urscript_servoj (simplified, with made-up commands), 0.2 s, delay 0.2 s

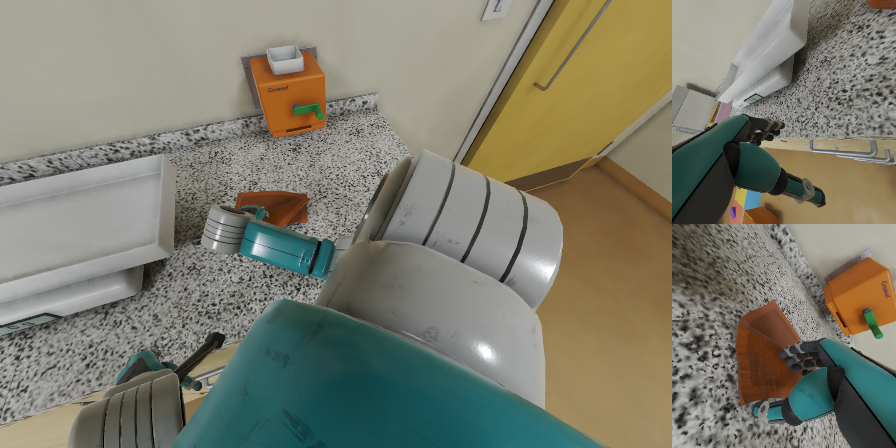R joints 10 15 -11 99 -22 -90 68, 334 -234 35, 2 -5 -100, 50 -87 5, 48, tips 8 1 82, 15 60 83, 2 60 83, -9 60 81, -19 59 72. L joints 10 11 -49 131 -15 -103 44, 254 19 100, 0 0 -100, -100 0 0, 63, tips 10 8 81, 14 -69 82, 3 -70 83, -8 -70 80, -19 -69 68. Torso joints 499. Camera 55 -64 477, 24 -49 -84, -90 -44 0
right: servoj([0.1767, 0.2565, -0.1867, 1.7315, -0.3778, -1.5786, 1.1868])
right: rq_move(60)
right: set_thumb([0.008, 0.001, 0.082])
right: set_index([0.015, 0.060, 0.083])
right: set_middle([0.002, 0.060, 0.083])
right: set_ring([-0.009, 0.060, 0.081])
right: set_little([-0.019, 0.059, 0.072])
left: servoj([0.1742, 0.2002, -0.8487, 2.2941, -0.2588, -1.8029, 0.7764])
left: rq_move(0)
left: set_thumb([0.010, 0.008, 0.081])
left: set_index([0.014, -0.069, 0.082])
left: set_middle([0.003, -0.070, 0.083])
left: set_ring([-0.008, -0.070, 0.080])
left: set_little([-0.019, -0.069, 0.068])
set_torso([0.499])

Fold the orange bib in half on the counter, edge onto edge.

right: servoj([0.1626, 0.2400, -0.2024, 1.7191, -0.3986, -1.5631, 1.2106])
right: set_thumb([0.009, 0.001, 0.082])
right: set_index([0.014, 0.060, 0.083])
right: set_middle([0.002, 0.059, 0.083])
right: set_little([-0.018, 0.061, 0.071])
